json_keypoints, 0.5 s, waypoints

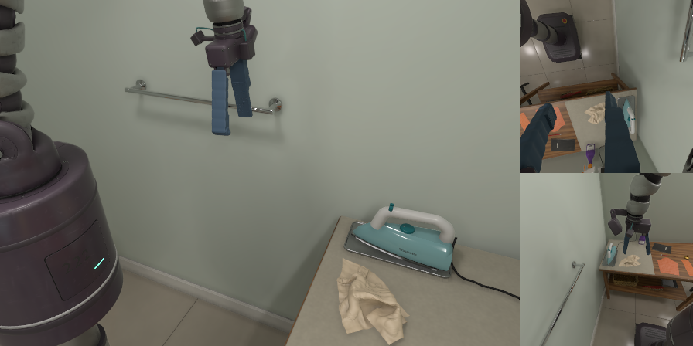R 306 402 1277, 8 12 -99, -5 99 12, 107. Camera 689 -321 1599, -37 77 -52, 91 42 -2
{"arm": {"points": [296.5, 387.8, 1395.6, 309.0, 339.2, 1269.4, 303.1, 465.2, 1284.2]}}

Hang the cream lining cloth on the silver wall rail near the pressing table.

{"arm": {"points": [346.4, 370.1, 1292.8, 384.4, 345.7, 1166.3, 366.9, 461.5, 1196.5]}}
